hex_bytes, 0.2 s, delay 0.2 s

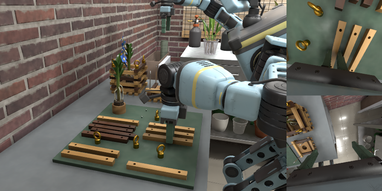R 126 146 1373, 0 100 0, 29 0 96, 110. L 86 403 665, 0 100 0, 27 0 96, 17. Base. Camera 433, 0 36 93, 100 0 0

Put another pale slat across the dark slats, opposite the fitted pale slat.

80080080080080080000082F88C6C7800800800FFF800800800
